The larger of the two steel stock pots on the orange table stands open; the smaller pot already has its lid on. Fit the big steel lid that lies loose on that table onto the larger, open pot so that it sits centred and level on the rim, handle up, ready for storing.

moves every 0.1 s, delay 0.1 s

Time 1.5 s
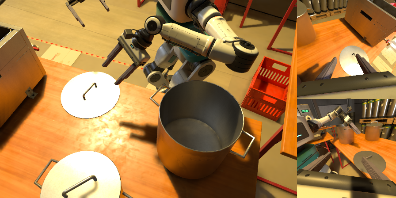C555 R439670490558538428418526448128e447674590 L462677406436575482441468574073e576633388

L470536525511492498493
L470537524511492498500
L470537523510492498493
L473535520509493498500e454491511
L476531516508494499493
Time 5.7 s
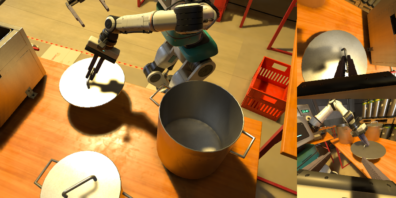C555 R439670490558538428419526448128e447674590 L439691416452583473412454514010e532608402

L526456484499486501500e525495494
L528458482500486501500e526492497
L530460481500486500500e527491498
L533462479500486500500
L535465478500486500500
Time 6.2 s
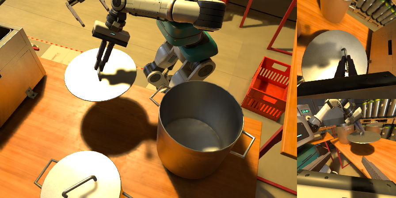C555 R439669490558538428419526448128e447674590 L454669407461583461412454491010e546603400

L537467477499486500500
L539470476499487500500
L540473476499487500500
L542477475500487500500
L543480474500487500500
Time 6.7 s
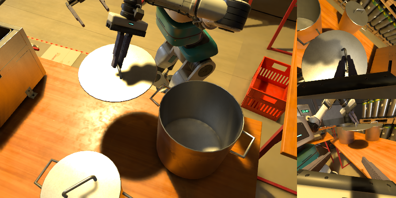C555 R439670490558538428419526448128e447674590 L475653394471583453417454469010e563603399

L544484473499488500500
L545486472499488499500
L545489472500488499500e527517496
L546492473500488500500e530514501
L546494473499488500500e531512504
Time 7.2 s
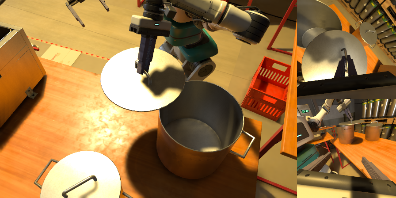C555 R439670490558538428419526448128e447674590 L499646380482584448426454451010e579611396

L547496472499488499500e530513505
L547498472499488499500e529513506
L546500473499488499500e530511509
L546503473499489499500e533503516
L546504473499490499500e535493525
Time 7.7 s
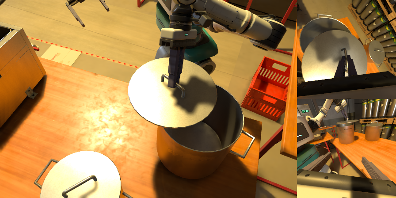C555 R439670490558538428419526448128e447674590 L524646365494583445437454437010e595620399

L541504477500491500500e531485530
L535504481500491500500e523488525
L528504484499493499500e515496515
L522504487499495499500
L515502492
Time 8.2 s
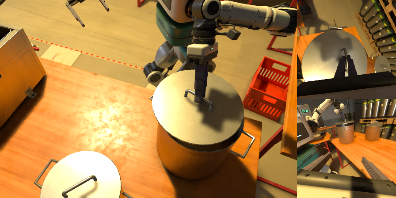C555 R439669490558538428419526448128e447674590 L543649354502583445447454429010e610616410

L510500495500498500500
hold
hold
hold
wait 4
L499504501
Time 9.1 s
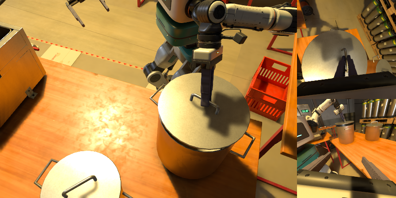C555 R439670490558538428419526448128e447674590 L547650352504583445449454427010e612617412

L498511501
L499513500
L499511501
L500508501
L500506501
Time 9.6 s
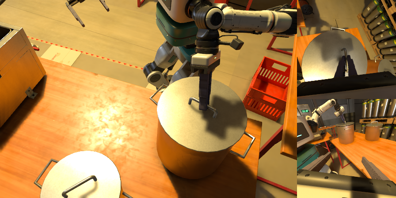C555 R439670490558538428418526448128e447674590 L546656352504583445449454427010e613618412

L500504500
L500502501
L500503501
hold
hold
L500499500500500500500
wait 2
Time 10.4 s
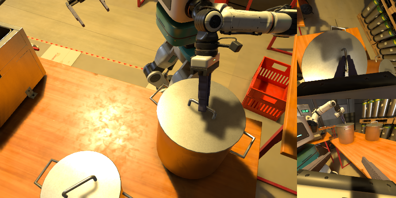C555 R439670490558538428419526448128e447674590 L546657352503583444449454428010e613619412

hold
hold
hold
hold
hold
L500500500500500500520
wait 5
L500499501500500500505
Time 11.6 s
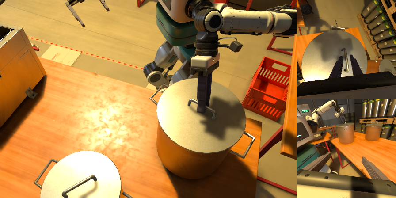C555 R439669490558538428419526448128e447674590 L546657352503583444449453428030e613619412

L500496505
L500492510500500499521
L500484516
L500476521500500500515e500487508
L500472528e500483512
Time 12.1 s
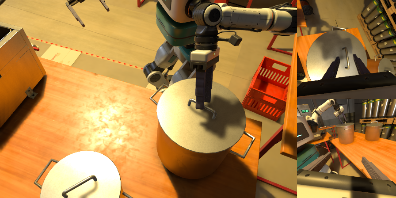C555 R439670490558538428419526448128e447674590 L546653356504583444449454428056e613617413

L501471533501500500515
L501473536
L502477536500500500515
L502483530
L502489521
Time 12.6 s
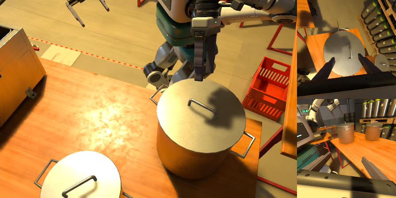C555 R439670490558538428419526448128e447674589 L546638374504583444449454428100e614609420

L501495511
hold
hold
hold
hold
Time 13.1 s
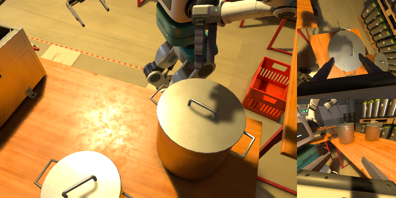C555 R439669490558538428419526448128e447674590 L547635380504583444449454428100e614607422

hold
L500500499
hold
hold
hold
hold
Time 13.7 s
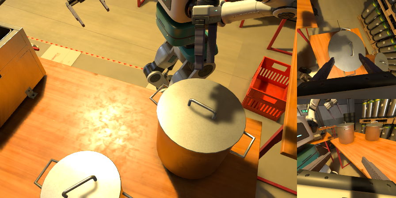C555 R439670490558538428419526448128e447674590 L547635379504583444449454428100e614607422

hold
hold
hold
hold
hold
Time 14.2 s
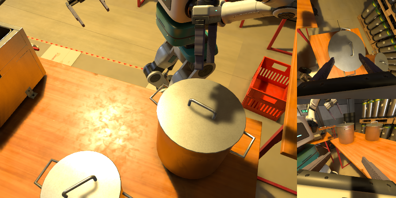C555 R439670490558538428419526448128e447674590 L547635379504583444449454428100e614607422

done
